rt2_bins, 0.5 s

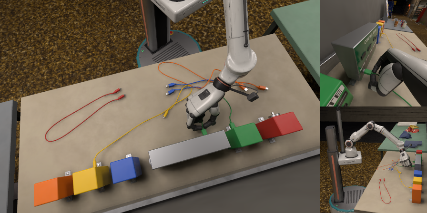R 729 -403 847, 46 -19 -87, -38 -92 0, 0, tips 24 51 155, 26 76 157, 9 62 103, -14 57 92, -30 56 83. Base. Camera 743 -598 1510, -28 16 -94, 60 80 -4

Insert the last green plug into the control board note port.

0 137 126 129 127 128 118 255 129 134 124 130 123 123 128 128 123 128 129 123 128 129 124 128 128 128
